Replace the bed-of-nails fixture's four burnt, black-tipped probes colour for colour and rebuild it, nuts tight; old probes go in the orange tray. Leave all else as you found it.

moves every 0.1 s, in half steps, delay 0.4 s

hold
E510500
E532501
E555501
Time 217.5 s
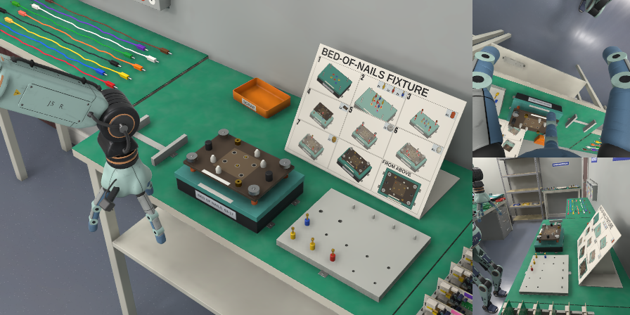C539 R434754516500600500430500572142t500418647i571541647m429541647e369645481

E566502
E554501
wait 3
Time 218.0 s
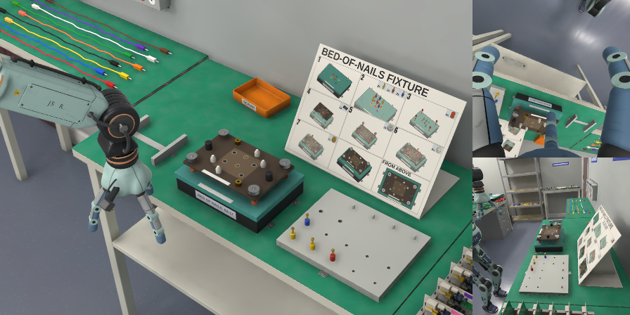C539 R434754516500600500430500572142t500418647i571541647m429541647e369645481

hold
hold
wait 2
B503500500
B510499502
B521498503
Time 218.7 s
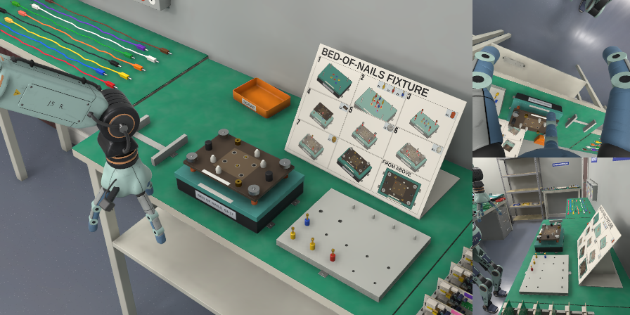C539 R434754516500600500430500572142t500418647i571541647m429541647e369645481

B532497505
B542496506
B550495507
B556495508
B561495509
B565495510
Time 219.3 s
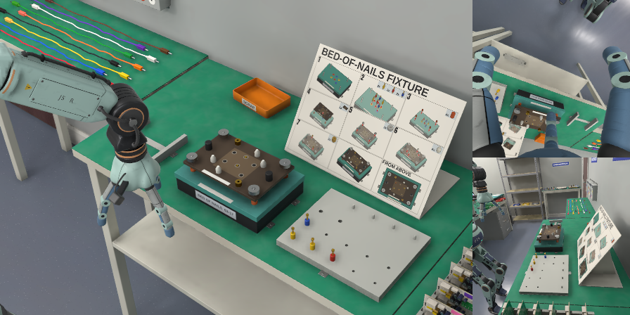C539 R443754525500600500429500571142t500418647i571541647m429541647e379645489

B566494510
B567494510
B565494509
B563494509
B557495508
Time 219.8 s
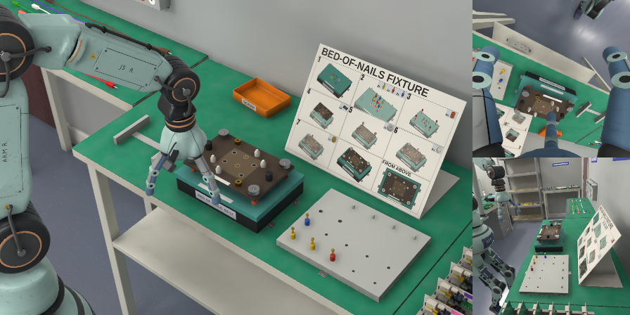C539 R467754550500600500427500568142t500418647i571541647m429541647e404645511

B551496508
B543496507
B534497505
B524498503
B514499502
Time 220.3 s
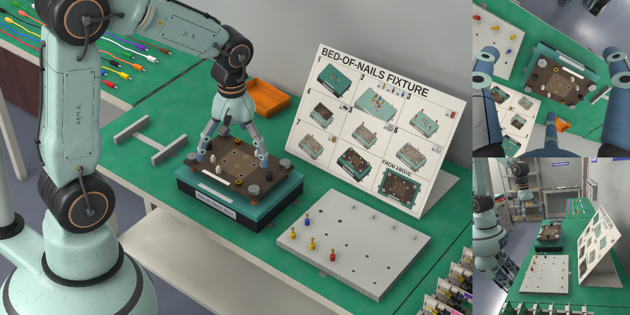C539 R490754574499600500425500566142t500418647i571541647m429541647e428645534

hold
hold
hold
hold
hold
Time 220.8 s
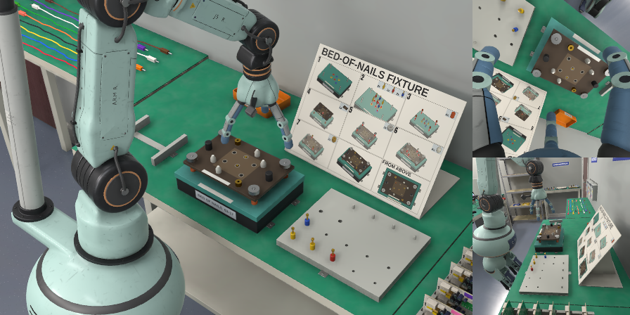C539 R498754583499600500424500565142t500418647i571541647m429541647e436645542

hold
hold
R488506506500516500500t500503500i497498500m503498500
R476512514500536500500t500512500i490494500m510494500
R469516521500558500500i490494500m510494500
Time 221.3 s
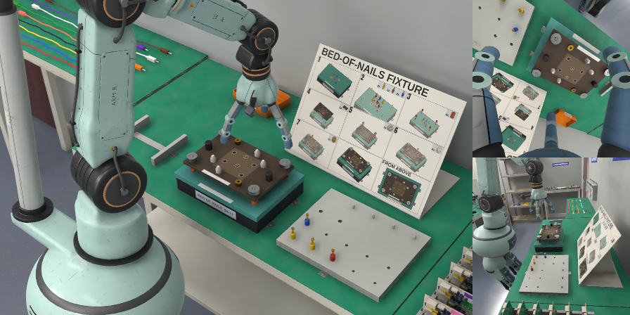C539 R498754583500600500424500565142t500418647i571541647m429541647e436645542

R462520523500578500500t500510499i491495499m509495499
R458522525500592500500t500507499i491495499m509495499
R459522527500600500500t500506500i490495500m510495500
R460522525502606501500t500505500i489494500m511494500
R463518522503606500500t500506500i489494500m511494500
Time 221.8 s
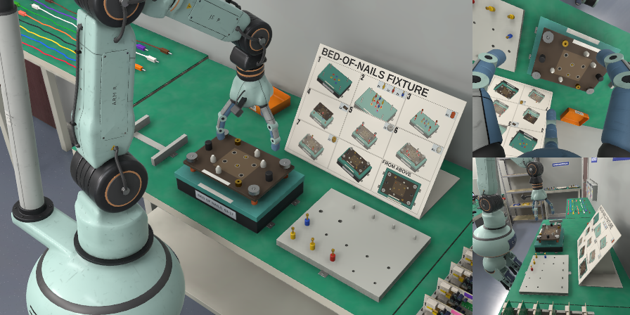C539 R491757587500600500456500590122t500430647i560534647m440534647e435645542

R464518520502606501500t500507500i490494500m510494500
R466518522502606501500t500508500i490494500m510494500
R467518520500606500500t500509500i490494500m510494500
R467518520500608500500t500509500i490494500m510494500
R467518520502606501500t500509500i490494500m510494500
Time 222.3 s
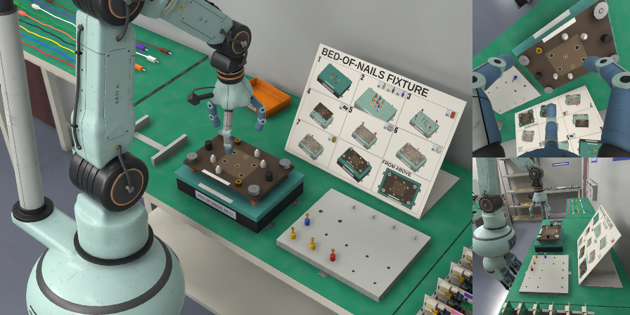C539 R481762592500600500540500592096t500439646i546527646m454527646e435645543

R467520520502606501500t500511500i490494500m510494500
R468520518502604501500t500512500i490494500m510494500
R467520520500606500500t500512500i496497500m504497500
R466520522500608500500t500512500i496498500m504498500
R466524522502606501500t500506500i499499500m501499500
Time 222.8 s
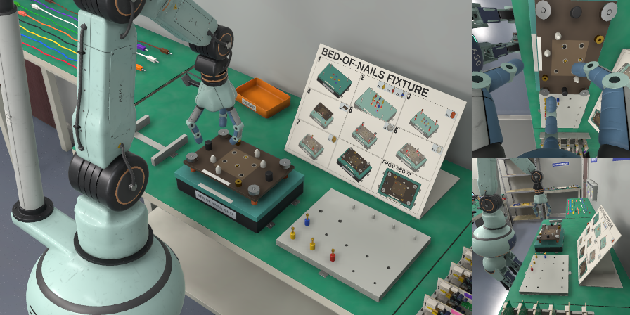C539 R472767598500600500599500517064t500452646i532518647m468518647e436645546

R466526522503604500500t500509497i484491494m516491494
R464530520500604500500t500504500i499499500m501500500
R466534522500596500500t500511496i487493494m513493494
R470536520502586501500t500522491i478487486m523487486
R477534513502566501500t500499501i506503502m494503502
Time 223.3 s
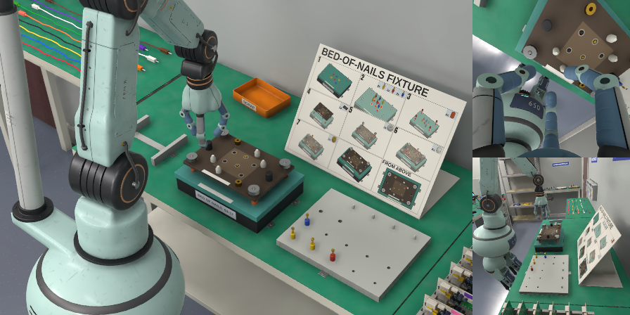C539 R463773603500600500568500427042t500469646i524514647m476514647e437647551

R488528506500544500500
R495516504500522500500t500487506
Rm492505503
hold
hold
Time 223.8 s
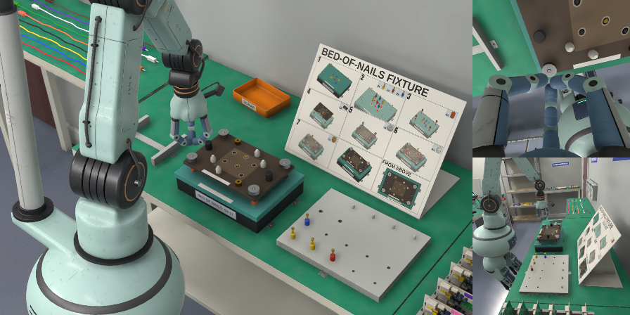C539 R455782608500600500499500400012t500482643i511506641m489506642e439650560

R500516500t500503499i497499499m503498499
R500532497t500510497i489495496m511494496
R500538497t500504499i494497498m506497498
R498532499t500510496i487493494m513493494
R498520499t500495502i505503503m495503502
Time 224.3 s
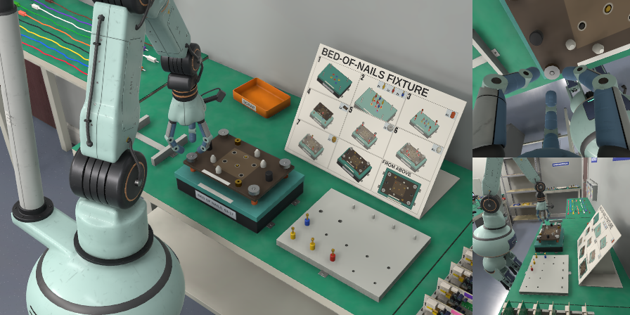C539 R455784608500600500493500400037t500473646i523513646m477513647e440650561

Ri507504503m493504503
Rt500493503i508505504m491505505
R500504500
Rt500505500i497498500m503499500
Ri495497500m506497500
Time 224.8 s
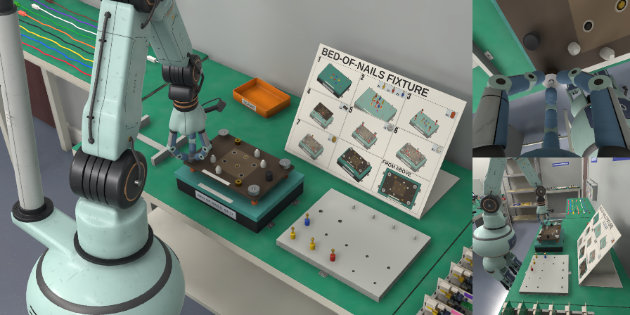C539 R455791608500600500494500400027t500477646i519510645m482510645e442653567

R500500500500498500500t500506500
R500500500500496500500t500505500i495498500m505497500
R500500500500486500500t500499500i495497500m506497500
R500500500500446500500t500502499i499499499m502499499
R500500500500404500500t500507497i493496496m508496496
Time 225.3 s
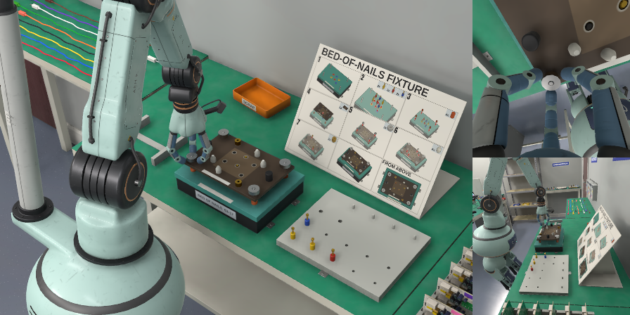C539 R455792608500600500494500400026t500480647i519510647m482511647e442653567

R500500500500384500500t500513495i488492493m514494492
R500500500500382500500t500515494i484489491m519492490
R500500500500380500500
R502498501500380500500t500513494
R503498500500380500500
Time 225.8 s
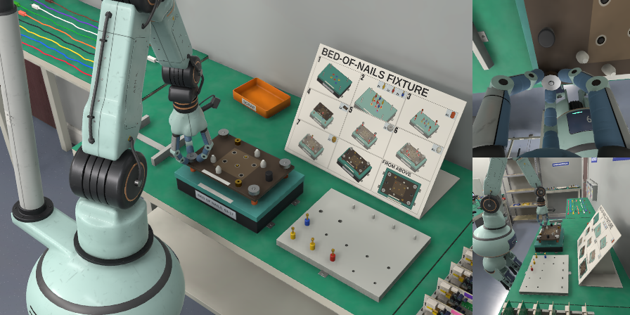C539 R455792608500600500542500409022t500481647i516510647m482508647e442653567

R502500501500380500500m518493490
R502498501500380500500
R502498501500378500500
R502500501500380500500
R502498501500382500500i485489491m519494491
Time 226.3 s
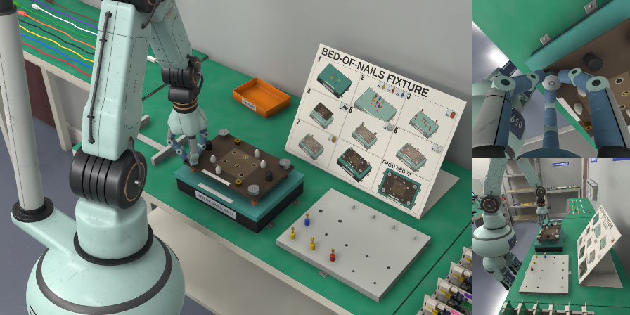C539 R455792608500600500600500498020t500482646i516510646m483508647e442653567

R500498503500380500500
R500500503500380500500
R500498503500380500500
R499498502500380500500
R499500502500380500500
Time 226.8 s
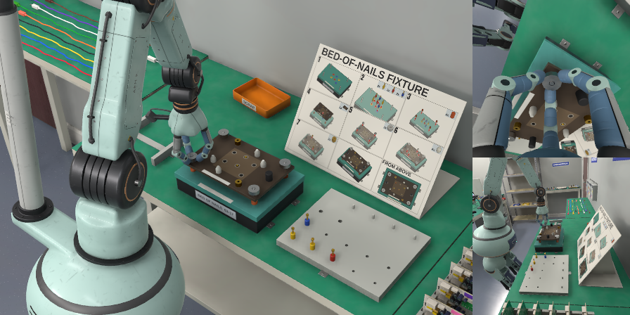C539 R455792607500600500545500589020t500482646i516510646m484508647e442653567

R499500502500380500500
R499498502500380500500
R497498500501380498500
R498500499501378498500
R498500499500378500500i484489491m518495491
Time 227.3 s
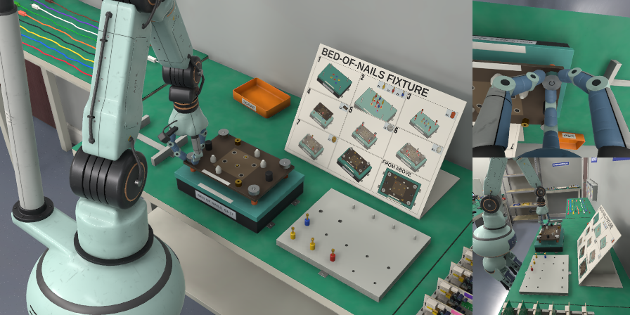C539 R455792608500600500431500573020t500482646i517509646m484508647e442653567

R498498499498380499500
R498498499498380499500
R498500499500380500500
R501500498499390502500
R501498498500430500500
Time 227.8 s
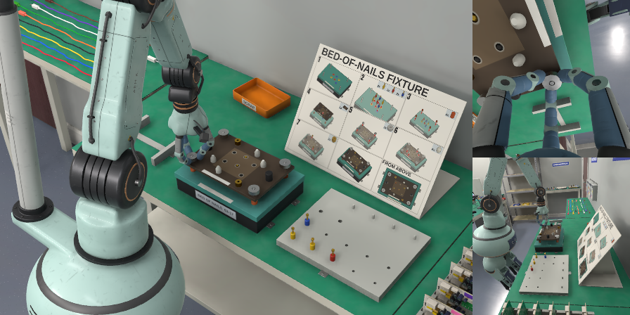C539 R455792608500600500402500480020t500482646i517509646m484509647e442653567

R501500498500474500500
R501500498500496500500
hold
Rt500509496i488491494m514495494
R501500498500506500500t500503499i496497498m505498498
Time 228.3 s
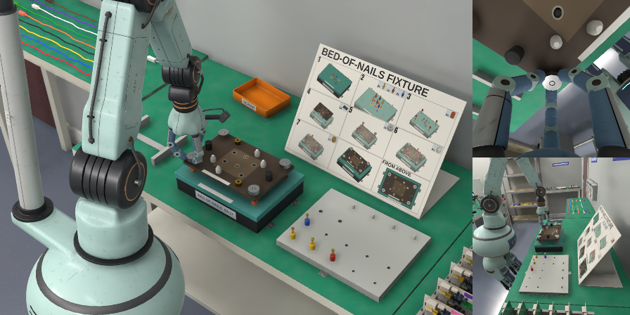C539 R455792608500600500452500412021t500482646i517509647m484509647e442653567

R501502498500518500500t500499500i501501500m499501500
R501502498500558500500t500497500i503502500m497502500
R501502498500598500500t500495500i504503500m496502500
R501500498500616500500i503502500
R500500500500620500500i501501500m497501500
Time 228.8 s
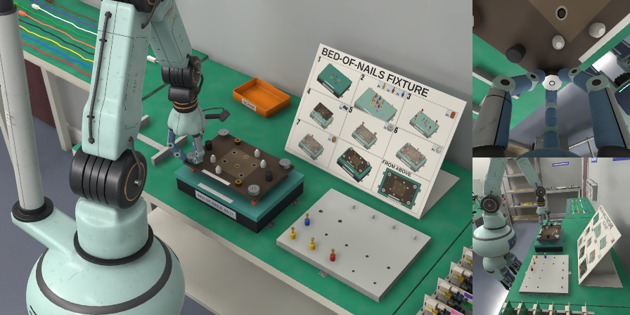C539 R455792608500600500450500414022t500482647i518509647m484510647e442653567

R500500500500620500500
R500500500500620500500
R500500500500618500500
R500500500500620500500t500499500
R500500500502620501500
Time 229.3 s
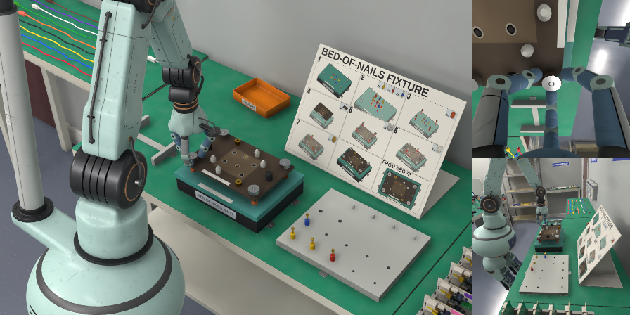C539 R455792608500600500401500489032t500476647i521512647m479512647e442653567

R500500500502618501500
R500500500500620500500
R500500500500620500500
R500500500500618500500
R500500500500620500500
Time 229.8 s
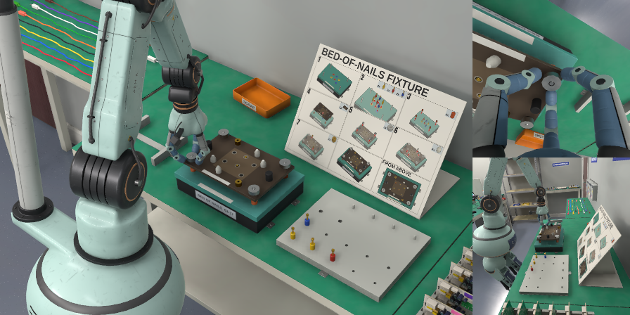C539 R455792608500600500447500585032t500476647i521512647m479512647e442653567

R500500500500620500500
R500500500502620501500
R500500500502622501500
R500500500500620500500
R500500500500620500500
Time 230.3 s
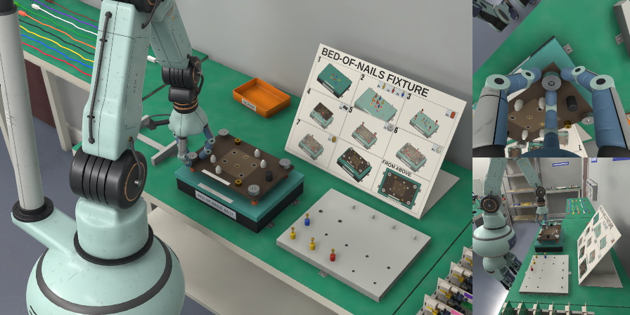C539 R455792608500600500552500585033t500475647i521512647m479512647e442653567

R500500500500620500500
R500500500500622500500
R500500500500618500500
R500500500500620500500
R500500500500620500500
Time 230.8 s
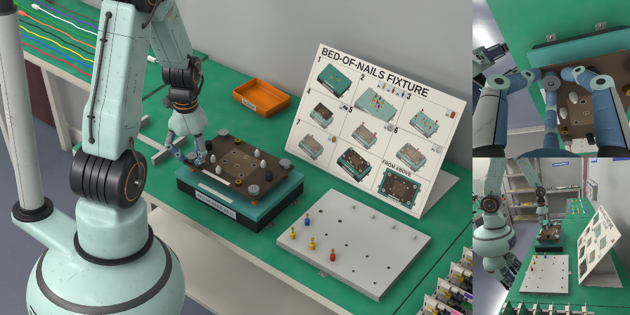C539 R455792608500600500599500489033t500475647i521512647m479512647e442653567

R500500500500620500500
R500500500500612500500
R500500500500570500500
R500500500501526498500
hold
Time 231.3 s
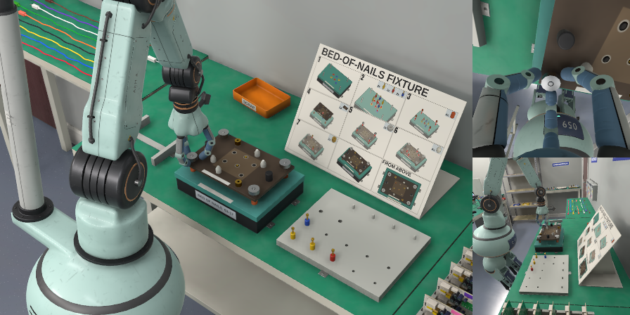C539 R455792608500600500534500406033t500475647i521512647m479512647e442653567

hold
Rt500506500i495497500m505497500
R499500502500498500500
R499500502500494500500t500506500m505497500
R500500500500486500500t500506500m506497500
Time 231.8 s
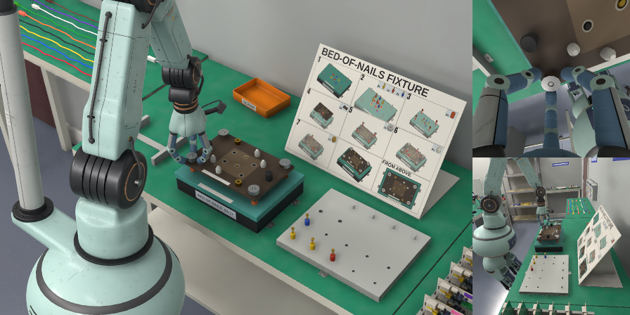C539 R455792608500600500492500400033t500475647i521512647m479512647e442653567

R500500500500446500500t500504498i494497497m506497497
R500500500499404502500t500508496i489494494m511494494
R501500498500384500500t500510495i486492493m514492492
R501500498500378500500t500511494i486492492m515492491
R500498500500378500500t500512494i485492492m517492490
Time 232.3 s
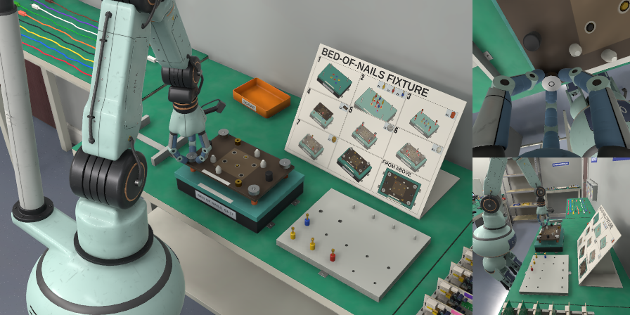C539 R455792608500600500502500400023t500481648i518510647m483510648e442653567

R500498500500382500500t500513493i485492492m518492490
R500498500500380500500t500513494
R501498498500380500500
R501498498500380500500
R501498498500380500500
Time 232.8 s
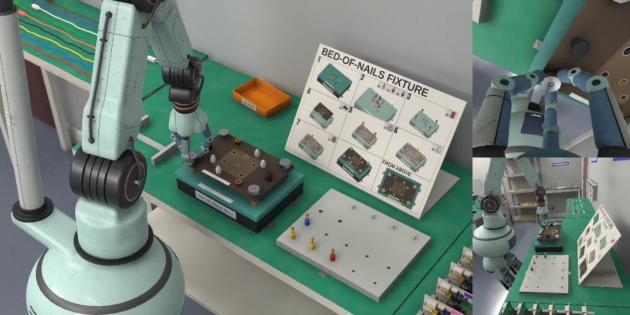C539 R455792608500600500589500455021t500482646i516509646m483509647e442653567

R502498501500378500500
R502498501500378500500
R502498501501378498500
R502498501501378498500
R502498501500378500500
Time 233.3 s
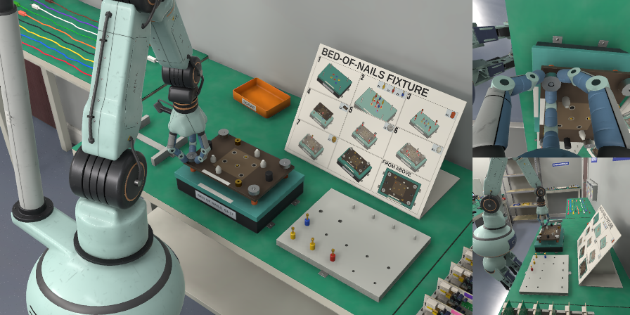C539 R455792608499600500573500569021t500482646i516508646m483509646e442653567

R502498501498380499500
R502498501500380500500
R502498501500380500500
R502498501500378500500
R500498503501380498500
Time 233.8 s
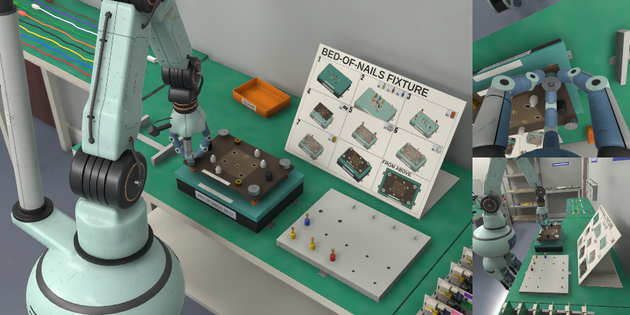C539 R455792607500600500469500595021t500482646i516508646m484509646e442653567

R500498503501380498500
R499498502500378500500
R499498502500380500500
R499498502500378500500i484493492m517490491
R499498502500378500500
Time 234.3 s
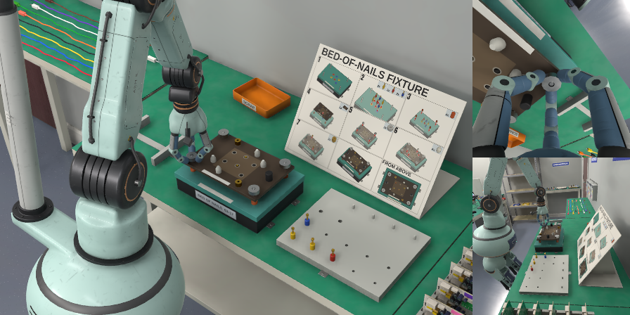C539 R455792608500600500403500524021t500482646i516508646m484509646e442653567

R500498500500388500500
R500498500500430500500
R497498500500474500500
Rt500510495i487494494m515492492
Rt500509496i488495495m514493493
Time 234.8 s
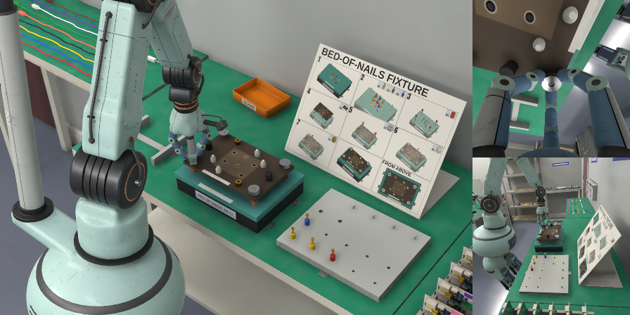C539 R455792608500600500436500423021t500482646i516509646m483509647e442653567

R498498499500502500500t500507497i490496496m511494495
R500500500500506500500t500503499i496498499m504498499
R498502499500518500500t500499500i501500500m499500500
R498500499500556500500t500497500i502501500m497501500
R500502500500598500500t500496499i503503499m496502499
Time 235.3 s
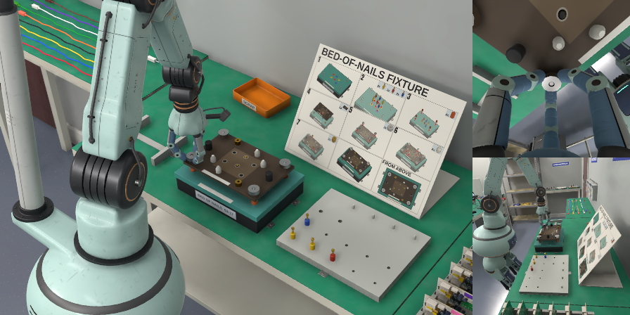C539 R455792608500600500453500412021t500482646i516509647m483509647e442653567

R500502500500618500500
R500500500500620500500t500498500m498501500
R500498500500618500500i501501500
R500500500500620500500t500499501
R500500500500620500500
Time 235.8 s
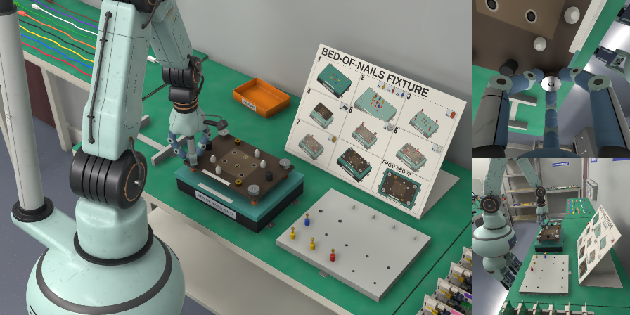C539 R455792608500600500410500457029t500478646i520511646m480511646e442653567

R500500500500620500500
R500500500500622500500
R500500500500622500500
R500500500500620500500
R500500500500622500500
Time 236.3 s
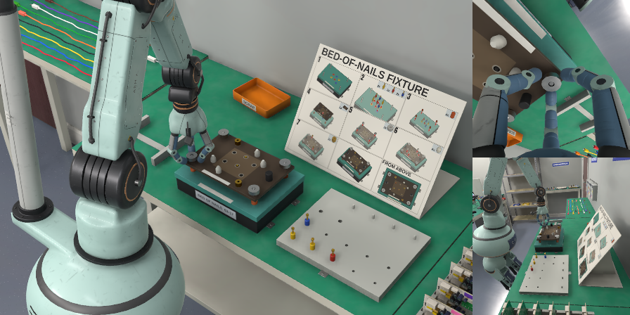C539 R455792608500600500429500570032t500476647i520512646m479512647e442653567

R500500500500620500500
R500500500502620501500
R500500500502622501500
R500500500500620500500
R500500500500620500500
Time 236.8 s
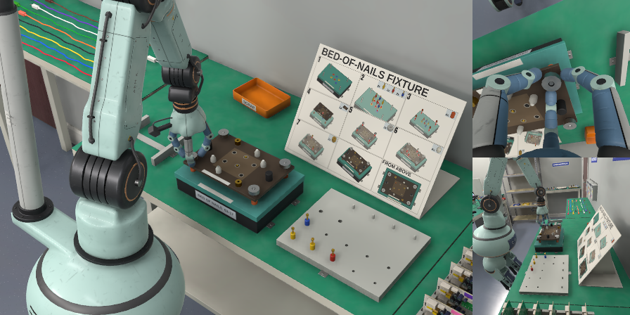C539 R455792608500600500521500598032t500476647i520512646m479512647e442653567

R500500500500620500500
R500500500500620500500
R500500500500620500500
R500500500500620500500
R500500500500620500500
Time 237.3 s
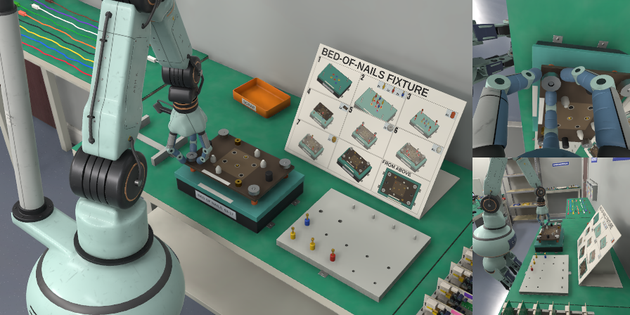C539 R455792608500600500597500522032t500476647i520512646m479512647e442653567

R500500500500620500500
R500500500500620500500
R500500500501620498500
R500500500501612498500
R500500500500572500500
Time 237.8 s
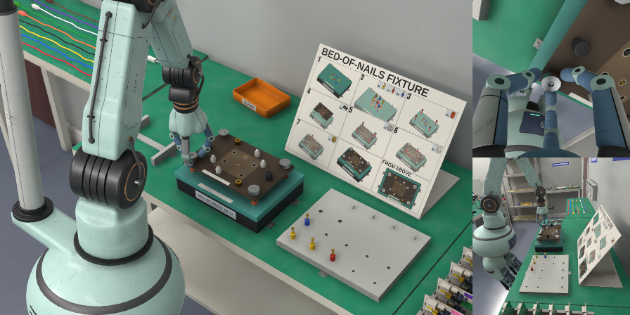C539 R455792608500600500563500422032t500476647i520512646m479512647e442653567

R500500500500526500500
hold
hold
Rt500505500i497498501m505497500
R500500500500498500500
